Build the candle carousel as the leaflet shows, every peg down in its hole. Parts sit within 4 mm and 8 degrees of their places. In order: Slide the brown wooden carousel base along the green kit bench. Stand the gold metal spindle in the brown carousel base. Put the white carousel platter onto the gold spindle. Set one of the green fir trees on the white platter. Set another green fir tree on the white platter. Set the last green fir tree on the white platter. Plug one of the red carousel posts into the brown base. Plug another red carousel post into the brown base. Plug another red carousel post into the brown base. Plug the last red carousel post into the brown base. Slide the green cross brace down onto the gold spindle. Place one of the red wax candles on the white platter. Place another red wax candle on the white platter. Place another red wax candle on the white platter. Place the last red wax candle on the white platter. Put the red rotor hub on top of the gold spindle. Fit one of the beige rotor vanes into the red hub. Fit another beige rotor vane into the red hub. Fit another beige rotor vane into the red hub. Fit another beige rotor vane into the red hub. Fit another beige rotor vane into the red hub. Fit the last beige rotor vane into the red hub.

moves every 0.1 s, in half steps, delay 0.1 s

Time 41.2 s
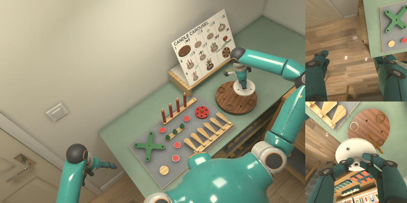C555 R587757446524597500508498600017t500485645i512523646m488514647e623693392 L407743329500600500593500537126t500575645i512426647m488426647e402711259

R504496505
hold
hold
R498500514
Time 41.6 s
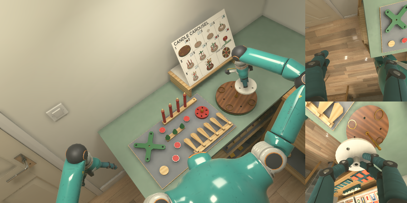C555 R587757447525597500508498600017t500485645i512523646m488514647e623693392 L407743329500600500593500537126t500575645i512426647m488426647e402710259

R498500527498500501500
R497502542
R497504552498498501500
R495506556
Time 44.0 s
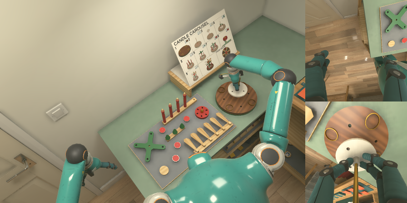C555 R585791465524597498507500600017t500485645i512523646m488514647e608708408 L407743329500600500593500537126t500575645i512426647m488426647e402710259

R500558500
R498546501
R497534500
R497526500
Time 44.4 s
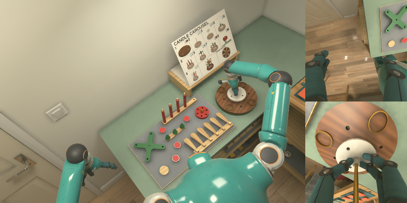C555 R585802465524597498507500600017t500485645i512523646m488514647e607713410 L407743329500600500593500537126t500575645i512426647m488426647e402710259

R497520500
R497512500t500501500m500498499
Rt500502500m500497499
Rm500496499
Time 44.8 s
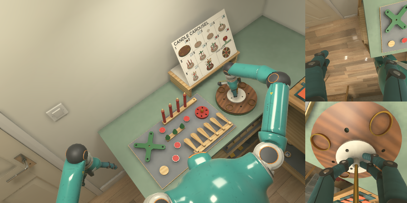C555 R585804465524597498507500600016t500485646i512522646m488515647e606714411 L407743329500600500593500537126t500575645i512426647m488426647e402710259

Rt500503500i500501501
Rt500502500m500497499
Rt500501500i500501500m500499500
Rt500499500m500501500
Rt500497500i500502500m500502500
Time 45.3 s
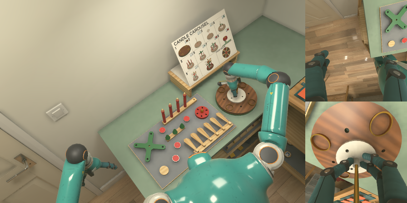C555 R585804465524597498507500600016t500486646i512523646m488516647e606714411 L407743329500600500593500537126t500575645i512426647m488426647e402710259

Rt500496499i500504500m500503499
Rt500495499i500505500m500504499
Rt500493500i500508501m500506500
Rt500494500i500508501
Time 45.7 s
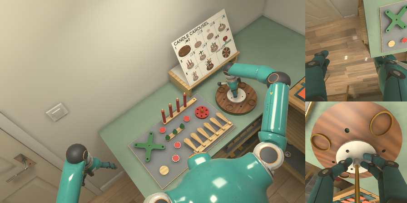C555 R585805465524597498507500600024t500481645i512526646m488519647e606714411 L407743329500600500593500537126t500575645i512426647m488426647e402710259

Ri500507501m500503500
Rm500501500
Ri500499500
Ri500496500
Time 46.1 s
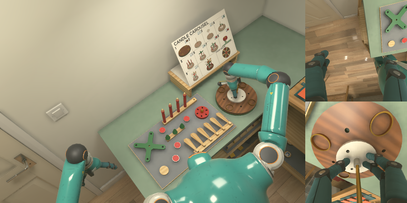C555 R585804465524597498507500600034t500477645i512532647m488523647e606714411 L407743329500600500593500537126t500575645i512426647m488426647e402710259

R500496500i500495500
R500478500i500495500
R499458498i500495500e503474490
R487444492i500495500
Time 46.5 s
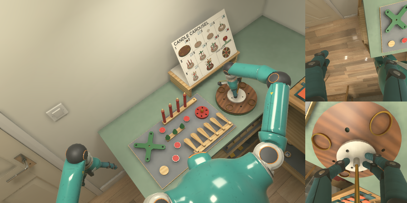C555 R585801465524597498507500600032t500476645i512527647m488523647e607712410 L407743329500600500593500537126t500575645i512426647m488426647e402710259

R470444483500496500500t500503499i500499499m500497499
R443466468500486503500t500500501i500498500m500499500
R422488456499476506500t500499500i500498500
R411500449499472506500t500499500m500501500e478482501
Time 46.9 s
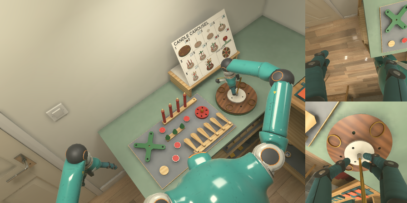C555 R576792460522597500500500600029t500477646i512524646m488522647e606706408 L407743329500600500593500537126t500575645i512426647m488426647e402710259

R409502449499474506500e470482503
R407502447498476504500e464486505
R407502447498476504500e460490507
R410504448499476506500e458492507
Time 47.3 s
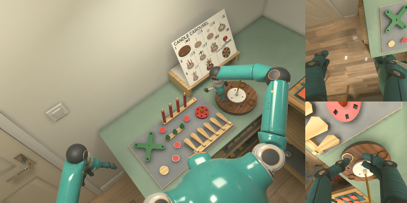C555 R556793449519598504480500598029t500477645i512522646m488522647e598703409 L407743329500600500593500537126t500575645i512426647m488426647e402710259

R410504448498476507500e455494507
R409500449498476507500e449494506
R410508448496474505500e443500508
R409504449498474504500
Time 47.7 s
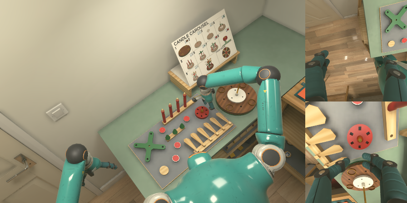C555 R537794438514599506463500593029t500477645i512522646m488522647e587702410 L407743329500600500593500537126t500575645i512426647m488426647e402710259

R409500449498476504500
R410504448496476505500
R409504449496476505500e433506501
R411504452496476505500e431504495
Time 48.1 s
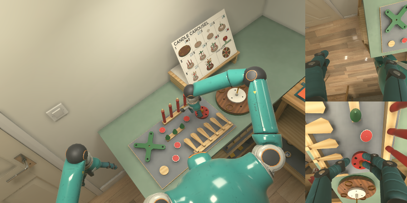C555 R517794427510599506446500584029t500477645i512522646m488522647e574703411 L407743329500600500593500537126t500575645i512426647m488426647e402710259

R417504453498478504500
R435500464498484504500
R458504474497488502500
R479500489
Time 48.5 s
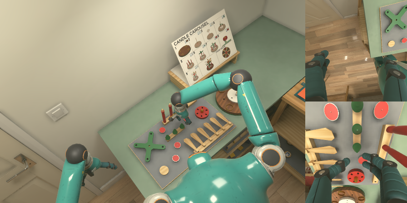C555 R501795418507600506435500576029t500477645i512522646m488522647e562705409 L407743329500600500593500537126t500575645i512426647m488426647e402710259

hold
hold
hold
R504518502
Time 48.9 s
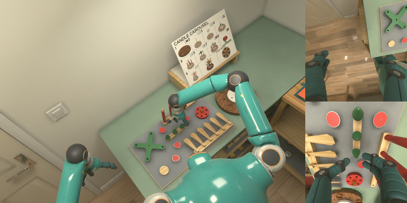C555 R499794417506600505433500575029t500477645i512522646m488522647e562705409 L407743329500600500593500537126t500575645i512426647m488426647e402710259

R508534504
R507544502
R503546500
R502542499e487518502
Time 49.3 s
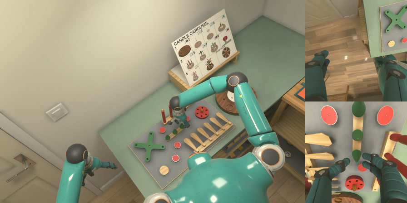C555 R500803418507600505434500575029t500477645i512522646m488522647e561710411 L407743329500600500593500537126t500575645i512426647m488426647e402710259

R500534500
R500518500
hold
hold
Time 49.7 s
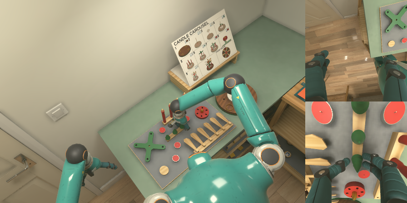C555 R500808418506600506434500575029t500477645i512522646m488522647e560712411 L407743329500600500593500537126t500575645i512426647m488426647e402710259

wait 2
Rt500505501i500497501m500497501
hold
Rt500505501i500496501m500496501
Rt500506500i500495500m500495500
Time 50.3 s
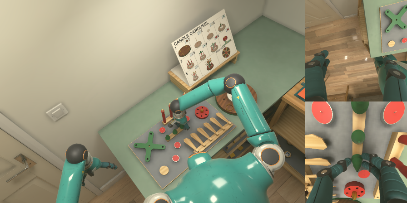C555 R500808418506600506434500575022t500481646i512520647m488520648e560711411 L407743329500600500593500537126t500575645i512426647m488426647e402710259

Rt500505499i500495499m500494499
Rt500504499i500494499m500495499
Rt500506498i500494499m500494499
Rt500508497i500494499m500493498
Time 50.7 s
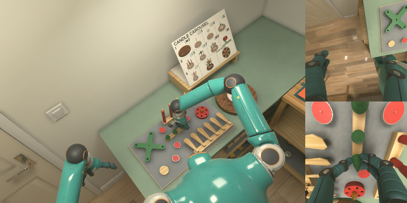C555 R500807418506600506434500575016t500483646i512517647m488516647e560711411 L407743329500600500593500537126t500575645i512426647m488426647e402710259

Rt500510496i500493498m500493498
R500502500t500511496i500492498m500492498
Ri500492497m500492497
Rt500511496
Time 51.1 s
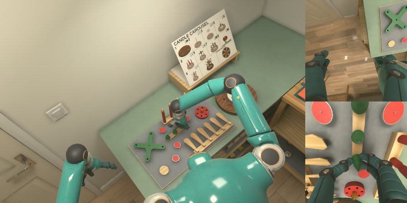C555 R500807418506600506434500575014t500485646i512516647m488516648e560711411 L407743329500600500593500537126t500575645i512426647m488426647e402710259

R500500500
R500488500
R501474502
R505458504
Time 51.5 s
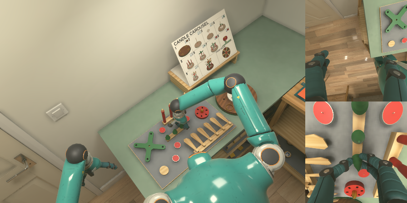C555 R500805418506600506434500575013t500485646i512515647m488516647e561710411 L407743329500600500593500537126t500575645i512426647m488426647e402710259

R513450508
R536456521503498500500
R563468533501496502500e565474503
R584482544500494503500e584482504
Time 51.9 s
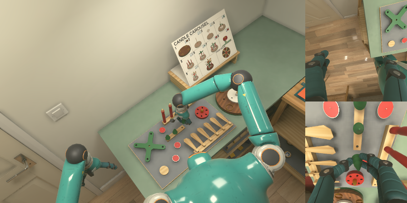C555 R508796422505600507432499574013t500485646i512515647m488516647e570704411 L407743329500600500593500537126t500575645i512426647m488426647e402710259

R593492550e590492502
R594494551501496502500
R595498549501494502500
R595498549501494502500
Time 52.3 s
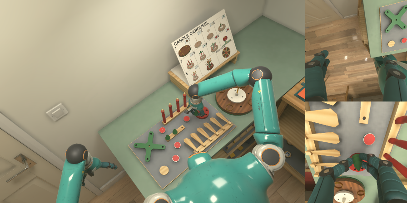C555 R528795432503600507430497571013t500485646i512515647m488516647e590704411 L407743329500600500593500537126t500575645i512426647m488426647e402710259

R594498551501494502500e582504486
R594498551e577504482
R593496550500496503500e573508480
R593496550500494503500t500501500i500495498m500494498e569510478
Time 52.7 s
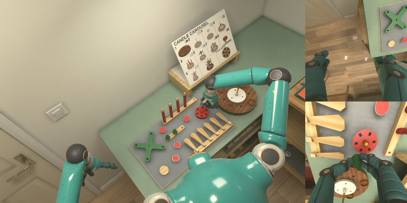C555 R548794443501600508427496568013t500486646i512515647m488516647e607705407 L407743329500600500593500537126t500575645i512426647m488426647e402711259

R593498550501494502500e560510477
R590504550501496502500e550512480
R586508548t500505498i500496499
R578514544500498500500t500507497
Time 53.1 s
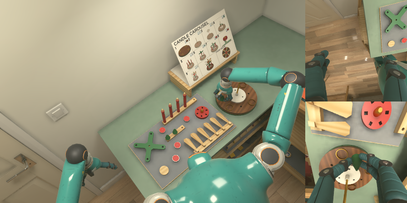C555 R568795454499600508425494566014t500483646i512514646m488514647e619708403 L407743329500600500593500537126t500575645i512426647m488426647e402710259

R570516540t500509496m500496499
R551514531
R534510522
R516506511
